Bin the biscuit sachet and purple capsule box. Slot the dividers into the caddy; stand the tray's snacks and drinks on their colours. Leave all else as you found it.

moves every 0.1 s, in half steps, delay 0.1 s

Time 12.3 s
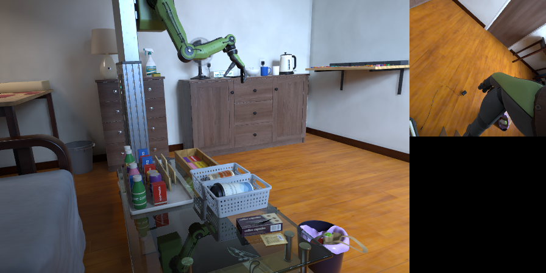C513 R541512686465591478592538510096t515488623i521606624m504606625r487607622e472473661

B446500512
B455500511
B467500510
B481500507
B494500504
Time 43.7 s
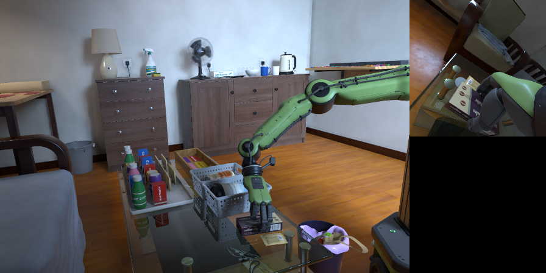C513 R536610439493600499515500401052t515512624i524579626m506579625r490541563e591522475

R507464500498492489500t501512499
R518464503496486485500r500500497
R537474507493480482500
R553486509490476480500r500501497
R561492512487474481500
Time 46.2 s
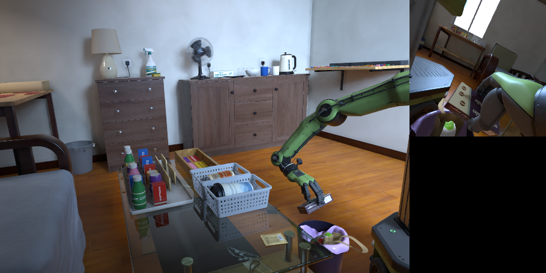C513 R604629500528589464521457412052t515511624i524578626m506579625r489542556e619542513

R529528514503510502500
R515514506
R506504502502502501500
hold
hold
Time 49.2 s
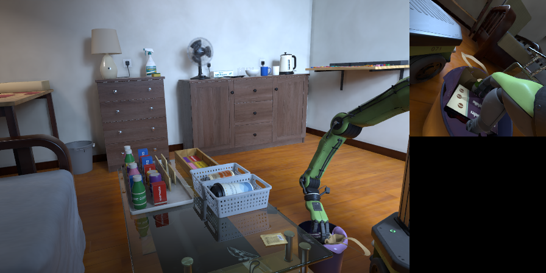C513 R609667502494599492501492400063t515508624i524586625m507586625r490541564e637557518

R499450502491486491500i499500500
R496436502488484486500i500499500
R490424500484484481500
R473422490483484483500
R453424480485484484500
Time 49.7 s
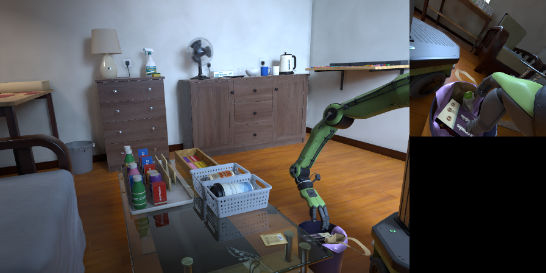C513 R607649501509598480515479403066t515507624i524587625m507587625r490540566e627546518

R440424471488484486500
R436424466489482487500
R437424461491480489500
R437424461494480488500
R441422459497480488500
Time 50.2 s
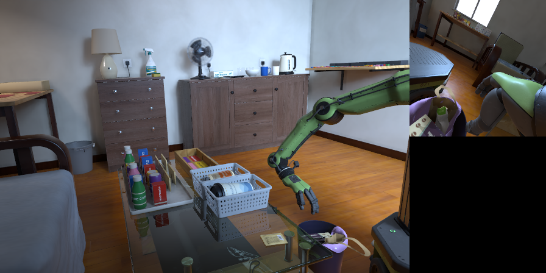C513 R590628492525594475528468409066t515507624i524587625m507587625r490540566e612539508

R444422454497480488500
R449424448498480489500
R455428440500478490500
R461438427503480490500
R469454413504482491500
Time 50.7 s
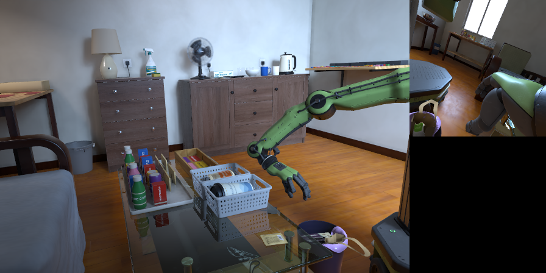C513 R577607477539590481541464416066t515507624i524587625m507587625r490540566e600530494

R479476403506486495500
R483492398507494500500
R477502399509502504500
R465504402512510511500
R449500411514518515500
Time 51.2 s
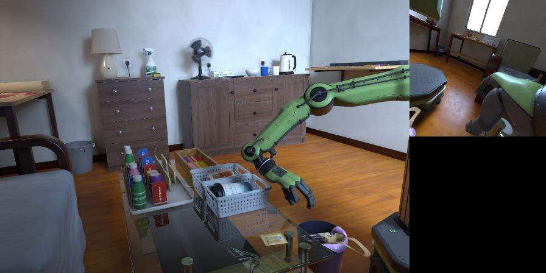C513 R570605450538592491545473415066t515507624i524587625m507587625r490540566e593524480

R437494420514522518500
R431486428516526519500
R431480432514528518500
R433478439513526517500
R440478446513524517500
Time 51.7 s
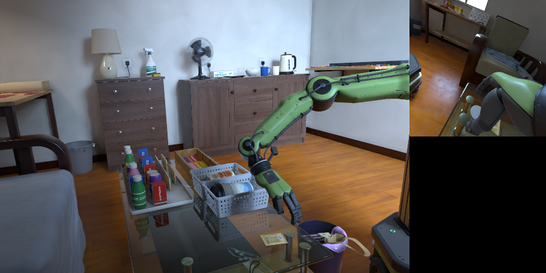C513 R552601431522598497526492404066t515507624i524587625m507587625r490540566e590518470

R455482460509520511500
R472486474504514508500
R487494488
R495498496500502503500
hold
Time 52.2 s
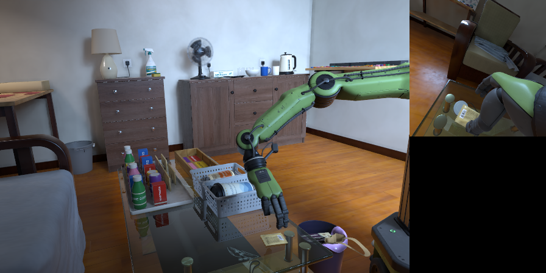C513 R544598425515599500516498401066t515507624i524587625m507587625r490540566e589516466

hold
R501512498499502504500
R501528498501504508500
R501542498501506513500
R503550500500506517500
R503546500500506517500
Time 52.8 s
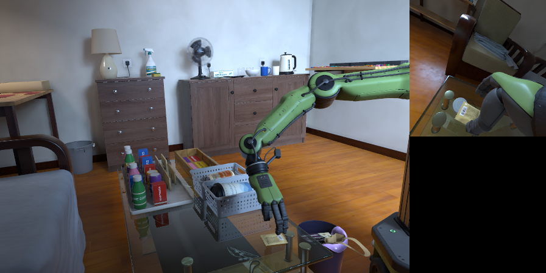C513 R544605424508600500513499401066t515507624i524587625m507587625r490540566e589517468

R501536498501506513500
R500526500499506509500
R500518500498504506500
R500510500500502503500
hold
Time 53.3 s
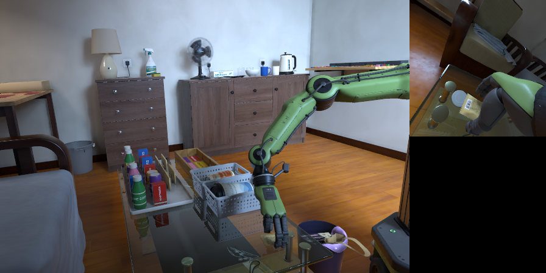C513 R544613424499600500508500400066t515507624i524587625m507587625r490540566e590519471

hold
hold
Rt500505500i500495500m500495500
hold
Rt500505500i500495500m500495500
Rt500504500i500495500m500495500
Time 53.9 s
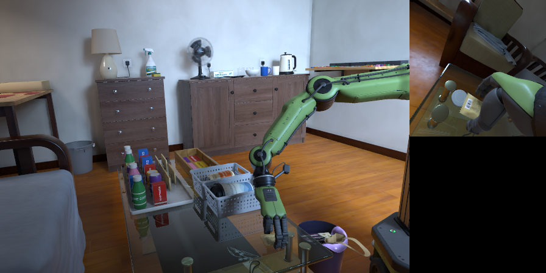C513 R544613424499600500508500400058t515511624i524583625m507583625r490540566e590519471

Rt500504500i500495500m500495500
Rt500504500i500495500m500495500
Rt500504500i500495500m500495500
Rt500504500i500495500m500495500
Rt500504500i500495500m500495500
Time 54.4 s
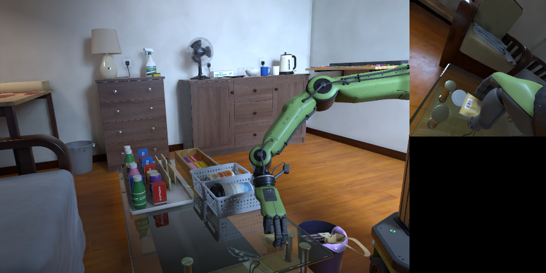C513 R544613424499600500508500400045t515516624i524577626m507576625r490540566e590519471

Rt500504500i500494500m500495500
Rt500504500i500494500m500495500
Rt500504500i500494500m500495500
Rt500505500i500494500m500495500
Ri500494500m500495500
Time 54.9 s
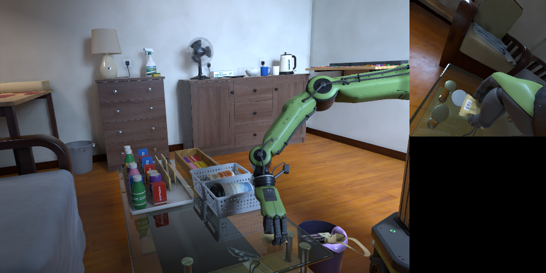C513 R544613424499600500508500400034t515520625i524570626m507569625r490540566e590519471

Rt500505500i500494500m500494500
Rt500506500i500494500m500494500
R501502498t500506500i500493500m500494500
Rt501506500i500493500m500494500
R503502500t501506500i500493500m500494500
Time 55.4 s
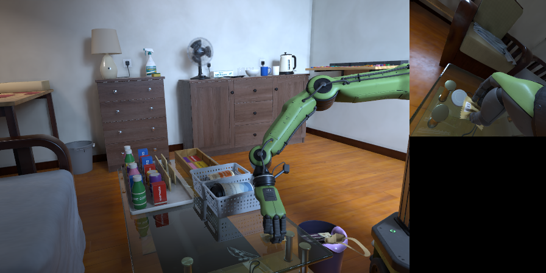C513 R544613424498600500508501400019t514526625i524560626m507560626r490540566e590519471

R503502500t501506499i499493499m500494499
Rt500506499i499492499m500494499
Rt500506500i500493499m500494500
Ri500494499m500495500
Rt501505500m500495500
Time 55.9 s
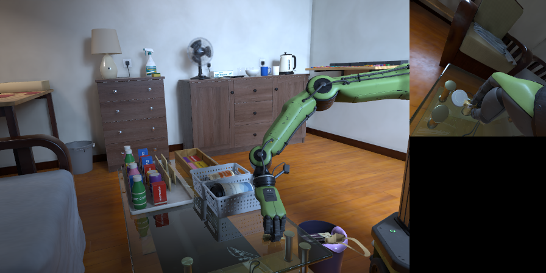C513 R544613424499600500508500400002t514534624i524550626m507551626r490540566e590519471

R502502501t501506500
Rt501503499m499498499
Rt501508498i499496499m499495498r500500499
Rt501513496i498494498m499492496r500500497
Rt502515496i497493498m499492496
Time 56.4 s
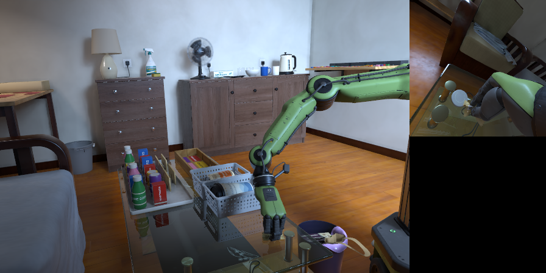C513 R544613424499600500508500400000t515535625i524548625m507549626r490540565e590519471

Rr500500497
Rr500500497
hold
R502496501500498497500r500500497
R500484500499496494500
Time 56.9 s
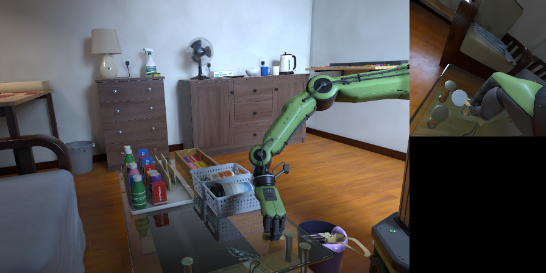C513 R544613424499600500508500400000t515535625i524549625m506550627r490540561e590519471

R499466502498494489500t501514495r500501497
R502448504499488484500
R513450512496482482500r500501498
R528466526493476482500r500501499
R542482541490472483500r500501499
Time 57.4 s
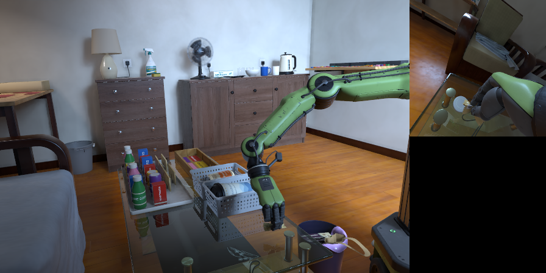C513 R546603426512599498520496402000t516536625i524549625m506550627r490541557e589517469

R551492549487470483500r500501499
R556498558486470482500r500501499
R562502568484470481500
R566506576484474481500
R565510584485480479500
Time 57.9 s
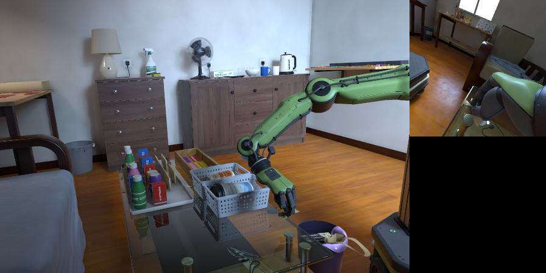C513 R562602441530595491544478413000t516537624i524550625m506550627r490543556e591523476

R557510591489488482500
R546508600492494484500
R538508604495502489500
R532514605496510495500
R536526600497516498500m499491495
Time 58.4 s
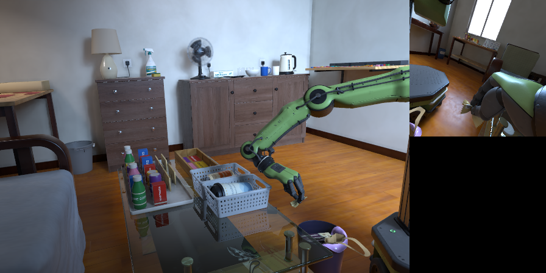C513 R575604468542589484545464418000t516537624i524550626m506550627r490543556e597529490

R544542589498522499500
R552556578500524500500
R559562568499524502500
R565566560500526503500
R570568556502526501500
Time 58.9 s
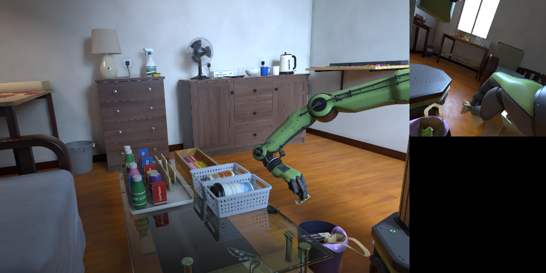C513 R587616488539588474528462412000t516537624i524550626m506550627r490543556e607536503

R572564550503524502500
R570560546503522502500
R560548536503518502500
R544536525503512500500
R527520514503506500500
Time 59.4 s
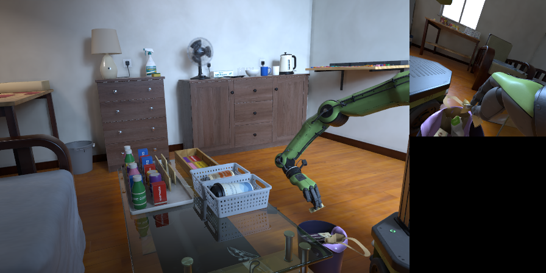C513 R607634501530590468508464407000t516538624i525551626m506550627r490543556e624545517

hold
R502500501
hold
hold
hold
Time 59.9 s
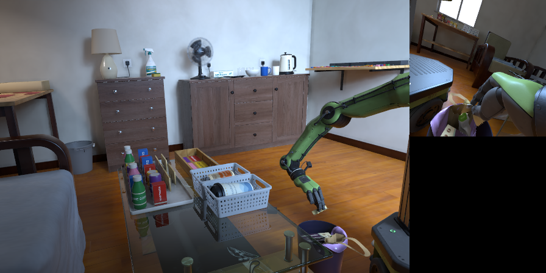C513 R609636503530590468506465407000t516538624i525551626m506550627r490543556e625545517

hold
hold
hold
hold
hold
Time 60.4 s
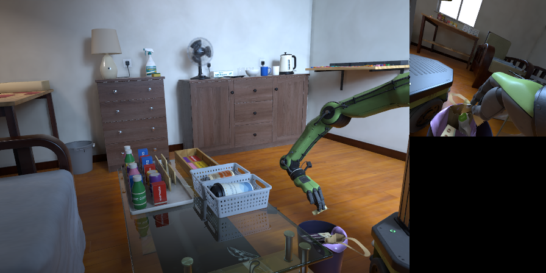C513 R609636502530590468506465407000t516538624i525551626m506550627r490543556e625545517

hold
hold
R500500500500502500500
hold
hold
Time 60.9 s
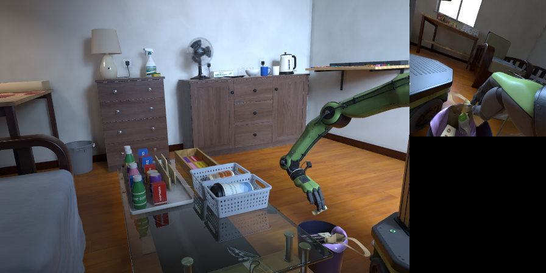C513 R609636502530590468505465407000t517539624i525552626m506550627r490543556e625546517

hold
hold
hold
hold
R501512498505502504500
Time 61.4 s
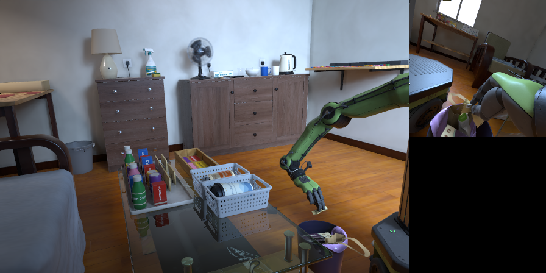C513 R609636503530590468505465407000t517539624i525552626m506550627r490543556e625546517

R502528497510504510500
R504546495515506513500
R504560495520510517500
R502570497520512517500
R503572500517514517500
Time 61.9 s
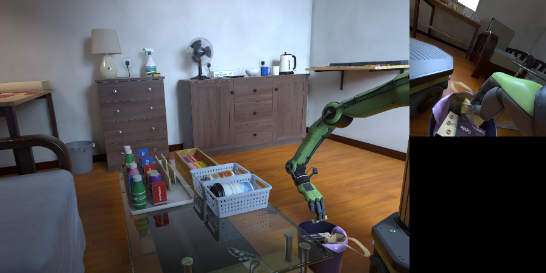C513 R609649502516597480502479402000t517539623i525552626m506550627r490543556e629547519

R503562500511514515500
R503550500507512510500
R501538498505510506500
R500530500504508505500
R500518500
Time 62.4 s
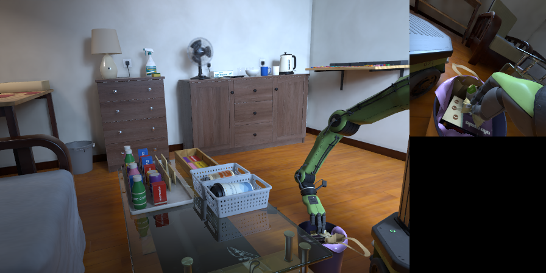C513 R609662502505599486492486401000t517540623i525552626m506550627r490543556e635555517

R500506500502502501500
hold
R500498500500500500500
hold
hold
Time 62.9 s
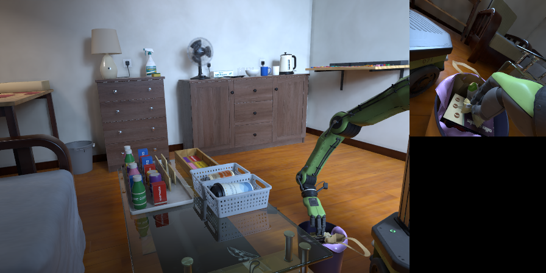C513 R609663502504599486491487401000t517540623i525552626m506550627r490543556e635556517

hold
Rt499506498i498492497m500495496r500500501
R499502502t499495500i500505500m501508498r500498505
R499500502t498483501i500517500m500517499r500500507
R500496500t499480501i499521500m500520499r500498508
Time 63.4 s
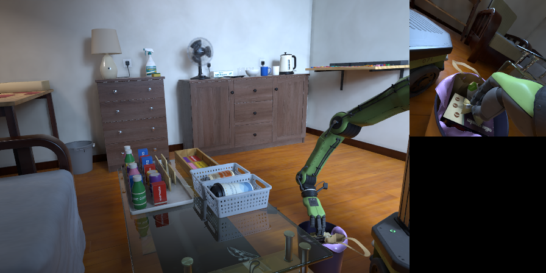C513 R609663502504599486491487401001t516537623i525553626m507554625r490542559e635556517

Ri499514500m500517500r500499505
R500496500498498499500t500493500i499509499r500499503
R500492500
R500488500498496496500
R500482500498494496500
